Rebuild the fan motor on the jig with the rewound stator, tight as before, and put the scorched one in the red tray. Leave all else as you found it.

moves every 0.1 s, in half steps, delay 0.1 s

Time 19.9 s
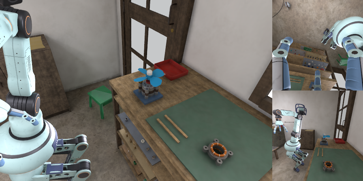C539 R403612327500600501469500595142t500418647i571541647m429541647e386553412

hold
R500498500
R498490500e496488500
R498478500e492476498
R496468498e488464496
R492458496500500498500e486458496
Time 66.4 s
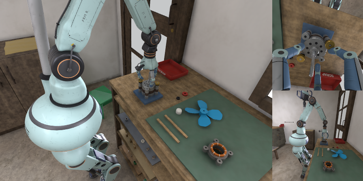C539 R517641443500600500473500596080t500452646i535533646m458524646e474505421

Ri513498500
Ri507497500
R500500500i500493500
R500500498i496494500
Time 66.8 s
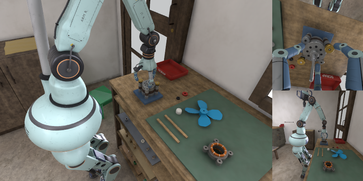C539 R516641442500600500472500596085t500452646i547529647m458524646e474505420

R500500490i494495500
R504500484i494496500
R509500482i493495500
R516500484i493493500
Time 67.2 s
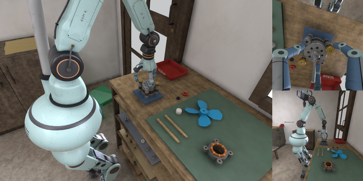C539 R517641440500600500472500596085t500452646i547528647m458524646e474505419

R522500489i491493499
R528500495i489494499
R528500507i488496499
R523500519i490498500
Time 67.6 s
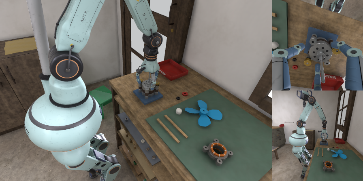C539 R521641439500600500472500596078t500452646i542518646m458524646e477506419

R511500528
R499500530i497504500
R487502524i501507501
R476502517i504509501
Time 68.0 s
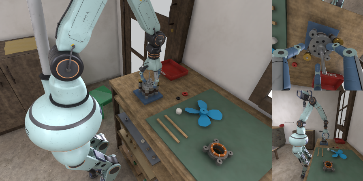C539 R522640444500600500472500596071t500452646i531515645m458524646e477507421

R474502505i508511502
R474504497i513511502
R476504489i516509502
R482502485i517505501
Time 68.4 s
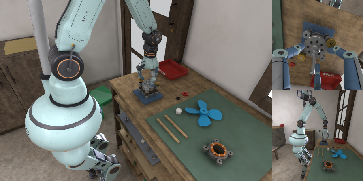C539 R517640444500600500472500596078t500452646i534530646m458524646e475505421

R491500478i514499501
R499500478i510495500
R507500480i503496500
R514500484i500495500
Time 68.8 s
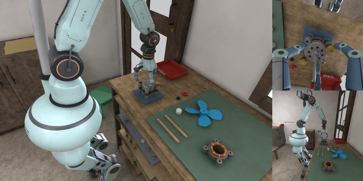C539 R517640440500600500472500596086t500452646i549530647m458524646e474505419

R520500489i497495500
R524500497i494494500
R526500507i491496500
R523500519i489496500
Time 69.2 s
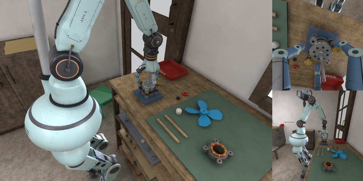C539 R521640439500600500472500596085t500452646i552522646m458524646e476506419

R513500528i487499500
R499502532i487504500
R487502526i492509501
R476504517i498513501
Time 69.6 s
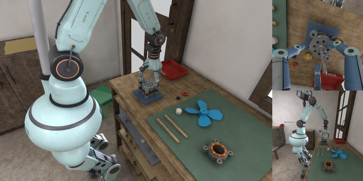C539 R522640443500600500471500596073t500452646i536512645m458524646e477507421

R472504507i506512502
R474504499i511513502
R476504491i516511502
R479504483i516509502
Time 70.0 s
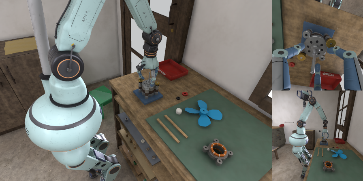C539 R518640444500600500472500596075t500452646i530527645m458524646e474505421

R489502478i514503501
R499500478i510498501
R507500482i505496500
R514500484i500494500
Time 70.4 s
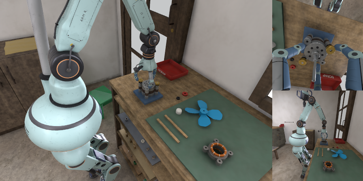C539 R517640440500600500472500596087t500452646i547534647m458524646e474505419

R520500489i497492500
R526500497i494490500
R528500507i491490500
R524500517i486492500
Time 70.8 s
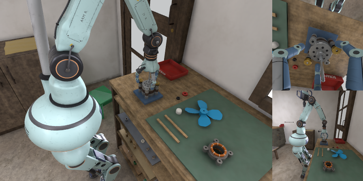C539 R521640438500600500472500596088t500452646i554526646m458524646e476506419

R513500528i485496500
R499500532i488501500
R485502526i494505500
R476502515i500505501
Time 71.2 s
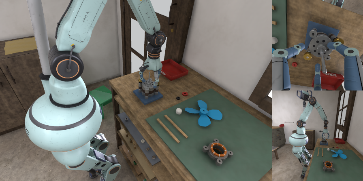C539 R522640444500600500472500596074t500452646i536516645m458524646e477507421

R474502505i504507501
R474502497i509506502
R478504489i512505502
R484502484i511503501
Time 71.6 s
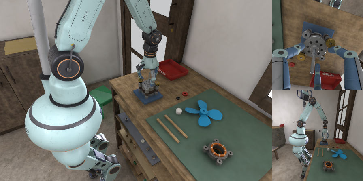C539 R517640444500600500473500596079t500452646i536530646m458524646e474505421

R490502486i508498500
Ri504496500
Ri502494500
Ri500493500
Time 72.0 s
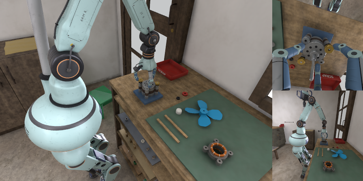C539 R516640442500600500472500596084t500452646i545529647m458524646e474505420

Ri499493500
Ri497494500
Ri495495500
Ri494497500
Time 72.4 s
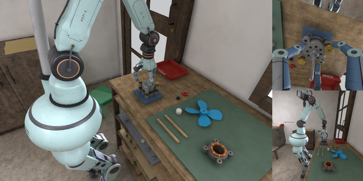C539 R516640442500600500472500596083t500452646i547523647m458524646e474505420

Ri493497500
R496500502i493497500
R486500504i492498500
R490500506500518500500i492499500
